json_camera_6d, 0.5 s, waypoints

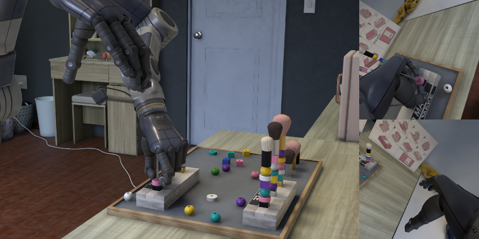R -102 -57 708, -1 98 22, 92 9 -37, 96, tips 15 -12 123, 21 106 124, 4 106 125, -13 107 122, -28 104 102. L -42 128 1014, 0 98 22, -49 -19 85, 14, tips 17 -26 107, 17 -67 108, 6 -44 65, -10 -41 58, -22 -41 52. Base. Camera 1198, 1 -98 -22
{"right": {"position": [-0.102, -0.057, 0.708], "rotation": [0.381, -0.199, 0.903, 0.925, 0.091, -0.370], "gripper": 0.096, "thumb": [0.015, -0.012, 0.123], "index": [0.021, 0.106, 0.124], "middle": [0.004, 0.106, 0.125], "ring": [-0.013, 0.107, 0.122], "little": [-0.028, 0.104, 0.102]}, "left": {"position": [-0.042, 0.128, 1.014], "rotation": [-0.874, 0.102, -0.474, -0.485, -0.192, 0.853], "gripper": 0.014, "thumb": [0.017, -0.026, 0.107], "index": [0.017, -0.067, 0.108], "middle": [0.006, -0.044, 0.065], "ring": [-0.010, -0.041, 0.058], "little": [-0.022, -0.041, 0.052]}, "base": [0.000, 0.000, 0.000]}

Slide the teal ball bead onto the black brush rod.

{"right": {"position": [-0.102, -0.057, 0.708], "rotation": [0.381, -0.200, 0.903, 0.925, 0.091, -0.370], "gripper": 0.096, "thumb": [0.015, -0.012, 0.123], "index": [0.021, 0.106, 0.124], "middle": [0.004, 0.106, 0.125], "ring": [-0.013, 0.107, 0.122], "little": [-0.028, 0.104, 0.102]}, "left": {"position": [-0.034, 0.059, 0.993], "rotation": [-0.842, 0.113, -0.527, -0.539, -0.184, 0.822], "gripper": 0.017, "thumb": [0.016, -0.024, 0.107], "index": [0.017, -0.070, 0.108], "middle": [0.006, -0.043, 0.074], "ring": [-0.010, -0.040, 0.065], "little": [-0.021, -0.039, 0.059]}, "base": [0.000, 0.000, 0.000]}
